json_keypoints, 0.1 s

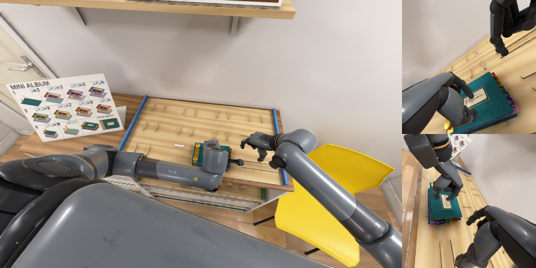R 471 -91 119, 0 -2 -100, 56 83 -2, 47, tips 17 3 123, 27 89 125, 6 44 75, -13 40 67. L 418 66 75, -2 1 -100, -93 -36 2, 13, tips 17 -26 123, 25 -67 125, 6 -44 75, -13 -40 66. Base. Head 19 56. Camera 117 23 705, 53 18 -83, 32 -95 0
{"right": {"points": [471.3, -88.7, 239.5, 452.3, -118.3, 120.0, 489.8, -63.3, 119.0], "thumb": [16.6, 3.1, 122.9], "index": [27.4, 89.0, 124.7], "middle": [5.6, 43.5, 74.5], "ring": [-13.1, 40.3, 66.7]}, "left": {"points": [420.6, 65.0, 194.6, 403.0, 59.9, 74.9, 433.6, 71.8, 74.4], "thumb": [16.6, -25.9, 123.4], "index": [25.3, -66.6, 124.7], "middle": [5.6, -43.7, 75.0], "ring": [-13.1, -40.2, 66.4]}, "base": [0.0, 0.0, 0.000], "head": [0.324, 0.980]}

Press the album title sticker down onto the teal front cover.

{"right": {"points": [471.7, -88.7, 239.3, 452.7, -118.3, 119.9, 490.0, -63.5, 118.8], "thumb": [17.0, 3.6, 122.3], "index": [27.1, 89.2, 124.7], "middle": [5.6, 43.3, 74.8], "ring": [-13.1, 40.6, 66.7]}, "left": {"points": [419.9, 64.6, 189.5, 402.2, 59.6, 69.8, 432.7, 71.4, 69.2], "thumb": [16.9, -26.1, 123.5], "index": [25.3, -66.2, 124.8], "middle": [5.6, -43.8, 75.1], "ring": [-13.5, -40.4, 65.7]}, "base": [0.0, 0.1, 0.000], "head": [0.327, 0.979]}
